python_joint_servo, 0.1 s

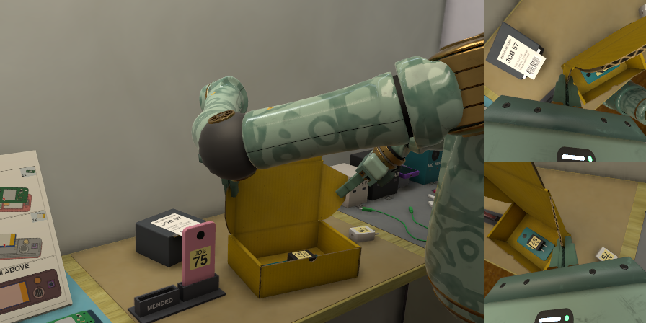R joints 32 42 -59 126 41 -85 73, 432 -123 156, 63 24 -74, 37 -93 1, 2. L joints 69 29 -71 81 100 -91 9, 546 121 185, 14 -27 -95, -91 -42 -1, 2. Torso joints 456. Base. Camera -198 879 577, 66 -69 -30, -72 -69 4
right.servo_j([0.567, 0.728, -1.031, 2.202, 0.719, -1.491, 1.273])
right.gripper.move(0.002)
left.servo_j([1.201, 0.511, -1.231, 1.409, 1.752, -1.594, 0.154])
left.gripper.move(0.002)
torso.move(0.456)
base.move(0.000, 0.000, 0.000)

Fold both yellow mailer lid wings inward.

right.servo_j([0.523, 0.618, -1.021, 2.197, 0.654, -1.690, 1.457])
right.gripper.move(0.000)
left.servo_j([1.198, 0.531, -1.256, 1.485, 1.683, -1.569, 0.359])
left.gripper.move(0.000)
